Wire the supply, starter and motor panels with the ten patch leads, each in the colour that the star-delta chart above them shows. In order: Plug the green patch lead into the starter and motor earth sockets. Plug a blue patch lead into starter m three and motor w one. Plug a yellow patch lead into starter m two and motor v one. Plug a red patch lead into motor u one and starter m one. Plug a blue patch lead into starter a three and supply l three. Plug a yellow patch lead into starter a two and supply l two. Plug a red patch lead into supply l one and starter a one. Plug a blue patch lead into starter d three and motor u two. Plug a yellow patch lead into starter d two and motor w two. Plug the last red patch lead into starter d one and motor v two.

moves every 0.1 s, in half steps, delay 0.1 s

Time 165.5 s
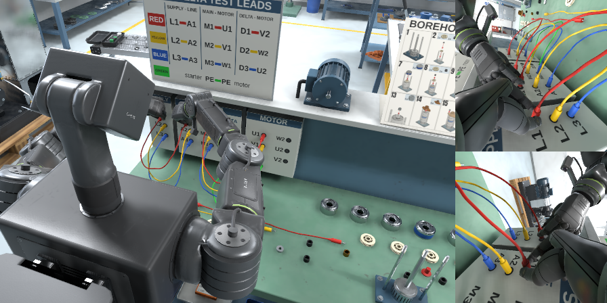C538 R467669511520580557406500533001t514529604i513550606m505538553r491536547l481535542e510633412 L442669519517578560404500528001t513471604i513451606m506462553r492464547l481465543e379648438

Rt502517494i503484494
Rt502519493i503482493
hold
hold
hold
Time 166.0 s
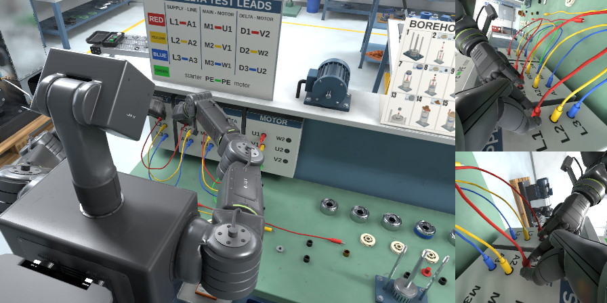C538 R467669511520580557406500533001t514530604i513550606m505538553r491536547l481535542e510633412 L442669519517578560404500528001t513471605i513451606m506462553r492464547l481465543e379648438

hold
Rt501510497i502490497 Lt501489496i502511496
Rt500501500i500499500 L501498497t500499500i500501500
Rt500499500i500501500 Lt500501500i500499500
Rt500499500i499501500 Lt500501500i500499500
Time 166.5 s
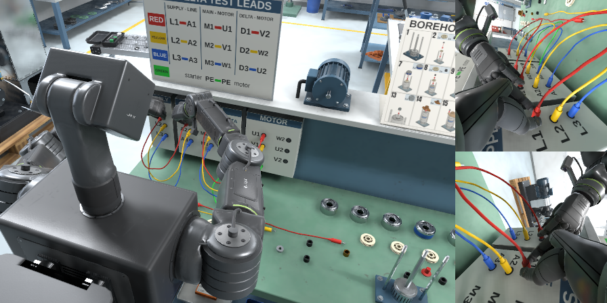C538 R467669511520580557406500533002t514529605i513550606m505538553r491536547l481535542e510633412 L442669519517578560404500528002t512471605i513450606m506462553r492464547l481465543e379648438

R502498493506500498500t500498499i500502499e513496500 L499500492504500499500t500502500i500498500
R497500484511498496500t500498500i500502500e529498499 L498500486509502497500t500502500i500498500
R496502474518498496500t500498500i500503500e547502497 L495502478513502496500t500504499i499496499
R494504468520496496500i500502500m500500502r500500501l500500501e549504494 L494502475517504494500t500502499m500500502r500500501l500500501
R494506470518496496500t499499500i499500500m500499504l500499503 L496502474517504494500t500501500i499499500m500501504r500502503l500501502
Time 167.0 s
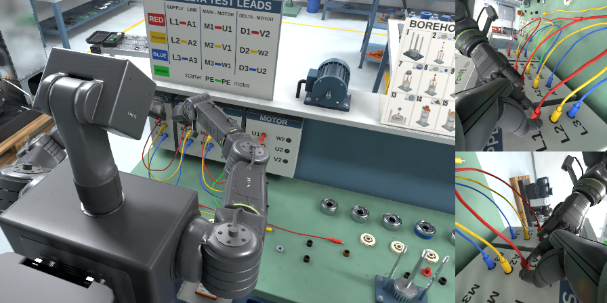C538 R467669510522576561406500533006t514526605i513554606m505538553r491536547l481535542e515633412 L442669518519576563404500529007t512475605i513447606m506462553r492464547l481465543e376649436

R494504475515496495500r500498505l501498505 L496502480513504496500t500499500m500501503r500501503l501502505
Ri500499500m500499506r500499503l501499503 L498500486508502497500i500502500m500501506r500502505l501501503
Rr500498504l501498503 L499500492r500501504l501501504
Rm500501503r500499503l501499502 Lr500500503l501501503
Rm500500502 Lm499500502r500500502
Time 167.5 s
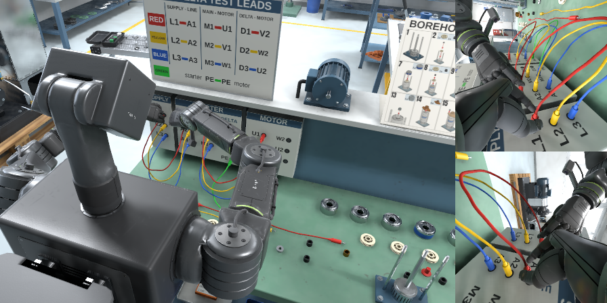C538 R465669507522570568405500531006t513525605i513554606m506536559r491534551l482533547e521634410 L441669515522570568405500531007t512475604i513447606m506464559r492466552l482466547e372652432

Rm500500502r500500502l500500501 Lm499500502r500500502l500500501
Rm500500502r500500502l500500501 Ll500500501
Rt499505500i500493500l500500502 L501498497t500496500i501506500m500499501
R503500497
Rt500505500i501492500 L502498499t500496500i501507499
Rt500505500i501493499 Lt500496500i501507499
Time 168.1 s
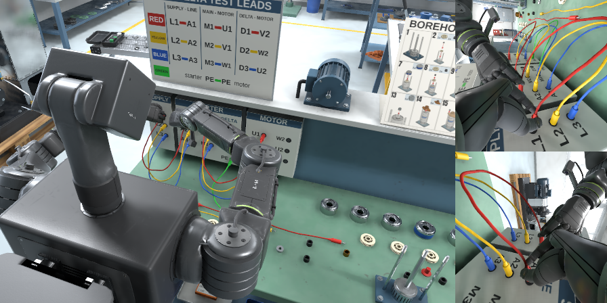C538 R465670506522570568405500531001t512529605i513548606m506537562r491533555l482532550e521634410 L441670515522570568405500531002t513472604i513452606m505463562r492466555l482467550e372652432

Rt500505500i501496499 Lt500496500
Rt500504499i501493498l500500499 L501498497502500499500t500498499i500502499
Rt501509496i502489496m500500498r500501498l500500498 Lt501494497i501506497m500500499r500500499l500500499
R501498497t501511495i502487495m500500497r500500497l501500498 Lt501490496i502510495m500500497r500500497l500500498
R502496499t501513496i502485495l501501498 L502498499i502510496l501500498
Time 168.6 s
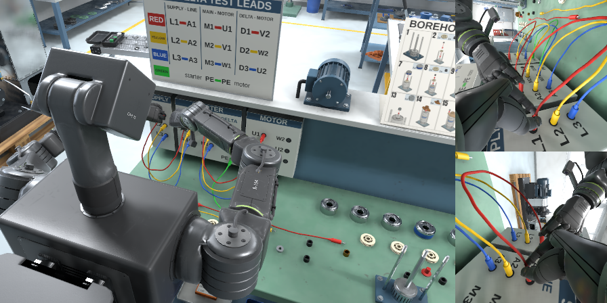C538 R466670507522570568405500531000t512531605i514545606m506537561r491534554l482532549e521634410 L441670515522569569405500531000t513470604i514455605m505463562r492466555l482467550e372652432

R503494501m500500497r500500498l501501498 L503494501m500500497l501500498
R504494505m500500497r500500498l501500498 L504494505m500500497r500500498l501500498
R508498512t502514495i503485494r500500498l500500498 L506496511i501510496r500500498l500500498
R510500518t501515495m500500497r500500498l500500498 L506500517t501490497m500500497r500500498l500500498
R513502521503500501500r500500498l500500498 L507502521r500500498l500500498
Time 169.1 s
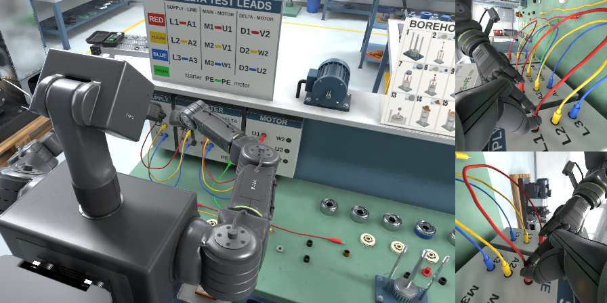C538 R465669507522570568405500531000t514530605i514544606m506537557r492534551l483533546e520634410 L441669515523569569405500531000t514470604i514455605m505463557r492466551l483467546e373652433

R513504521m500500498r500500498 L508504523m500500498r500500498
Rm500500498r500501498l500501498 Lm500500498r500500498l500499498
hold
hold
Rm500501499r500501499l500501499 Lm500499498r499499499l500499499
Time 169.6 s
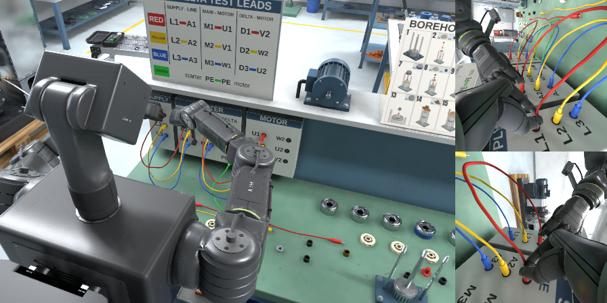C538 R465669508521569569405499530000t515530605i514543606m506537554r492534548l482534543e518634411 L441668516523569569405500531000t515471604i514456604m505463554r492466548l482466544e375652434

hold
hold
hold
Rr500501499 L507508521r500499499
R513508519 L507510521
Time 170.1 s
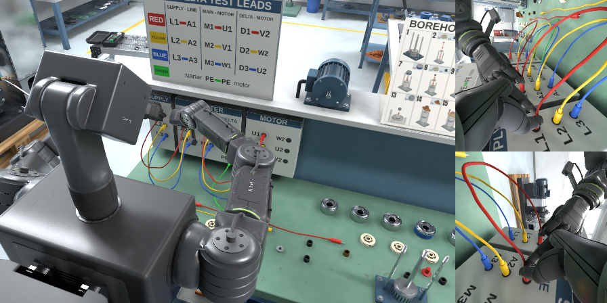C538 R465668508522569569405499530000t515530605i514543606m506538553r492535547l482535543e518634411 L441668516523569569405500531000t516471604i514456604m505462552r491465548l482465543e375652434

R513510519 L509510520
L508510518
R512510517 L508510516
hold
Lt498491497i501507497m500500501r500499500
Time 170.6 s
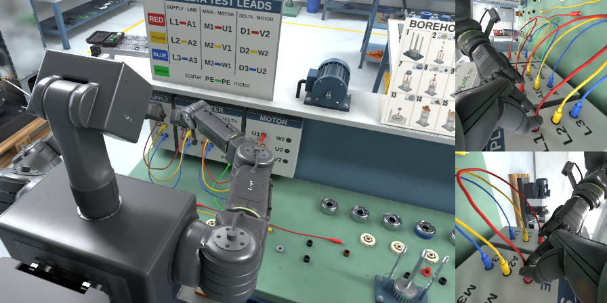C538 R466669509522569569405499531000t515530605i514544606m506538553r492536547l482535543e518634411 L442669517523569569405500531000t515471604i514456604m505462552r492465547l482465543e376652434

Lt498490497i501508497
Lt499489496i502509496
hold
hold
hold
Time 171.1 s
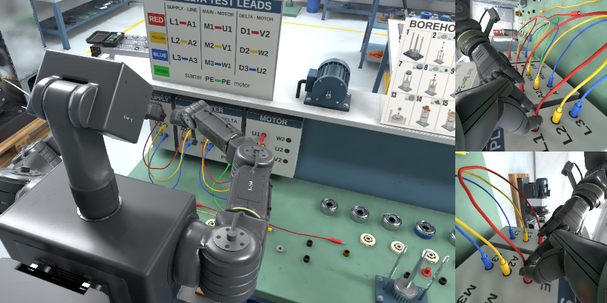C538 R466669509522569569405499531000t515530605i514543606m506538553r492536547l482535543e518634411 L442669517523569569405500531000t515470604i515456604m505462553r492464547l482465543e376652434

hold
R508504506 L504504507
R507504502 L503504501
R505502496 L501504497
R504502492 L501502496t499492498i500507498
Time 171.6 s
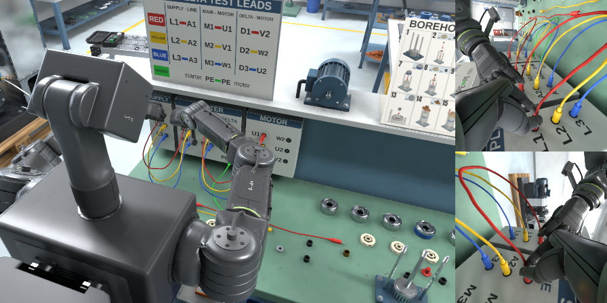C538 R465669509522569569405499531000t515530605i514544606m506538553r492536547l482535543e518634411 L442669517522569569405500531000t515470604i515456604m505462553r492464547l482465543e375652434

R503500495t499510497i501492497m500500502r500499501l500500501 Lt500497499i500502499
Rt499500498i499503499m500500505r500498505l500499503 Lt500501500i501500500
Rt499493499i499511499m500498507r500497506l501498506 Lt501501500i501499500
R503496497t499492499i499512499m500499507r500499507l500499504 L501498497t501502500i500498500
R501486489t499492500i499511499m500499504 L499488490t500502500i499497500
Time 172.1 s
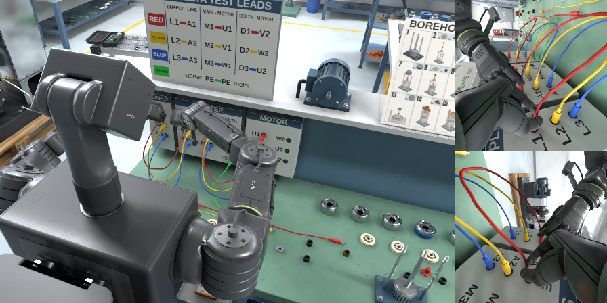C538 R466670509522569569405500531003t513527604i513550605m506536559r492533552l482533547e520634411 L442670517522569569405500531001t515472604i515454605m505462553r492464547l482465543e374652433

R499476477t500496500i500505500l500500501 L493478479t499505500i499493500m500500501r500501501l500500501
R498470456500500500500i500501501m499500501l501499502 L483470461t498505500i498491500m500501504l501502502
R501474434i500499501 L470472447t498503500m500501506r500502505l500501504
R515488411499506503500t500501500 L462488430497494499500m500501504r500501504l500501503
R530508393498514507500 L458508419496488495500i499499501
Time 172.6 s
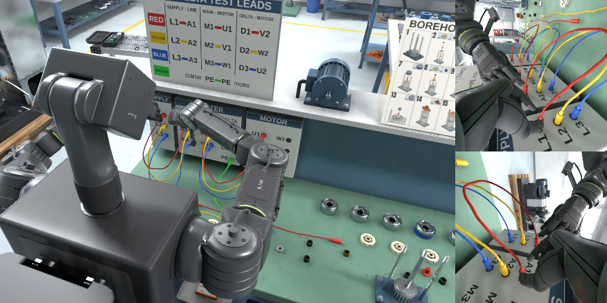C538 R465666502522569569405500531012t512522604i513557606m505536562r492534555l482532549e525633409 L439666511522569569405500530011t514477604i513445605m505463558r492466550l482467546e369651431

R546528384499522511500 L463528413494480494500m500500502r500500502l500500501e418494437
R556542382500526513500 L467540414493476492500l500500501
R560550383498530513500e580562436 L472550415491472490500r500500502l500500501
R563554384498532513500e572562430 L472554415490472489500m500500502r500500502l500500501
R565554386498532513500 L472554415490472489500t499500501l501500501
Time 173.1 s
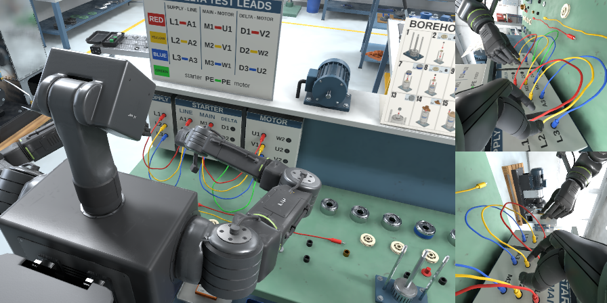C538 R475672479528571565411493546011t512523604i513557605m505536562r492534555l483532550e543643399 L431673494514571569401506514011t513477604i513444606m505463560r492466553l482467548e352650418

R565554384498532513500 L472554416491472490500r500500502l501500501
R565556384498534513500 L474552416492470490500m500500501l500500501
R565556384499536511500 L476554415493468492500l500500501
R564556386499540509500 L476552415493464492500l500500501
R562554389500544506500 L477552417496460495500
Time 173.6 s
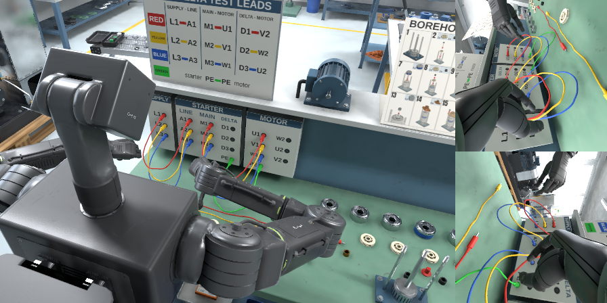C538 R488684455535574557425485565011t512523604i513557605m505536562r492534555l483532550e556656382 L424684478504574567401513492011t513477605i513444606m505463562r492466555l482467549e341646405

R557552397499546504500e517546429 L477546425497458497500e500570422
R549546406501544502500e498564423 L478542434499456498500e510586417
R539538420501540502500e457614388 L477536444500458500500
R534534432500536500500e423638363 L480530454501464502500
R535532440499534498500e409626359 L484526459501468502500
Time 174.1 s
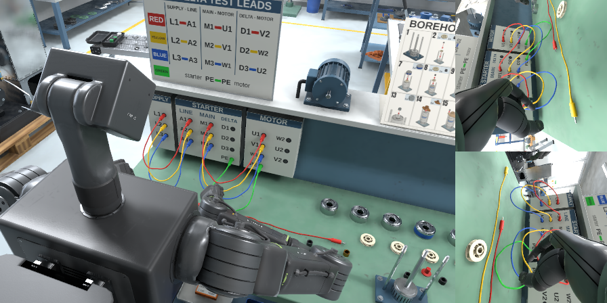C538 R498693436547576546448482583011t512523604i513557605m505536562r492534555l483532550e557669364 L419694463488575565408515465011t513477605i513444606m505463562r492466556l482467550e340658389

R537532441499532496500e413596371 L487526460499470503500
R543536433499538496500e413572371 L485530454498466501500
R548542421501544497500e414556366 L482536445499460503500
R551546412501548497500e407540360 L479540437501454502500
R551546407501550497500e400526358 L480542433501452502500
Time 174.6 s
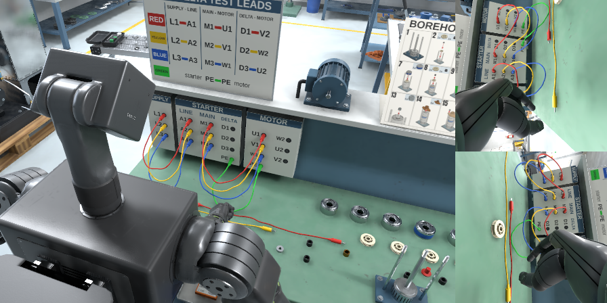C538 R506700422557576532471482594011t512523604i513557605m505536562r492534555l483532550e540689337 L415700454472576559419514443011t513477605i513444606m505463562r492466556l482467550e346670375

R551548405499550498500e397512366 L480544433501450502500
R548546408499552498500e395502379 L481544437499452503500
R534540419497552497500e386500405 L483538442497452503500
R518534433495550497500e379498435 L485532448495452504500
R504526448491548499500e373500460 L487524456493454504500e589534433
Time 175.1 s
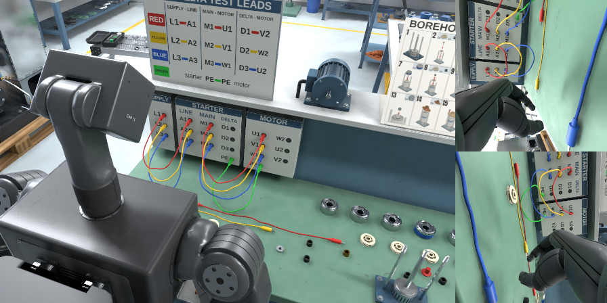C538 R516708404564576511505482598011t512523604i513557605m505536562r492534555l483532550e520692311 L410708441453576546443514419011t513477605i513444606m505463562r492466556l482467550e359682355

R494522458491544499500e377496478 L491518461493458504500e597532436
R491516467492536501500e393496489 L494514468495466504500e584524449
R492512475494528500500e418494493 L496510476495474504500
R495508485e449496498 L498506486496484501500
L500502494498492501500
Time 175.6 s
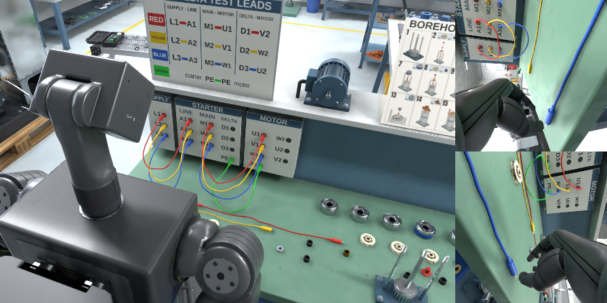C538 R515712396564576490531487594011t512523604i513557605m505536562r492534555l483532550e498692306 L408712434442576529465509407011t513477605i513444606m505463562r492466556l482467550e376687343

hold
hold
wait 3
R501502502 L499502503
hold
hold
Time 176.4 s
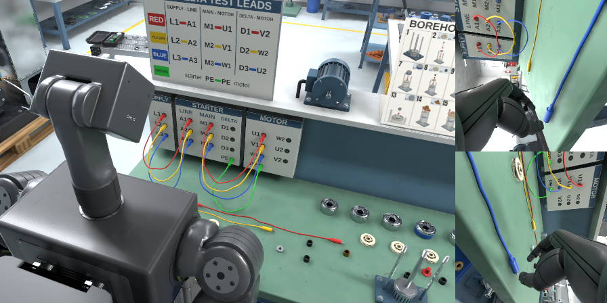C538 R515712395564576488533487594011t512523604i513557605m505536562r492534555l483532550e495691306 L408712433441576528467509406011t513477605i513444606m505463562r492466556l482467550e378688342

R501500502
hold
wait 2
R500508500494500502500e489498504 L501506502496502501500e508502499
R499516503491500503500e480498504 L501516502492502503500e515504499
R499522503491498503500e474496504 L501522502492502503500e515504499
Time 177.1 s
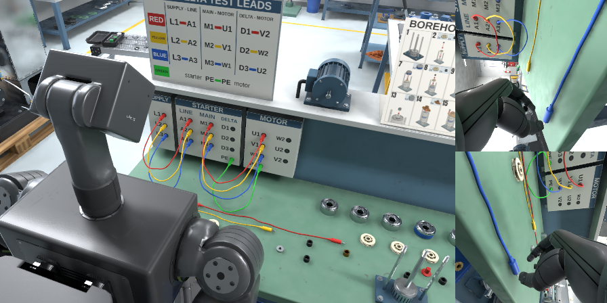C538 R515713396564576488533488594011t512523604i513557605m505536562r492534555l483532550e494692307 L407713433441576527467508406011t513477605i513444606m505463562r492466556l482467550e378688342

R499526503492498503500e477496499 L501526502492502503500
R500526500e484496497 L500526500
R501526497 L502526499
R500518500 L501518497
hold
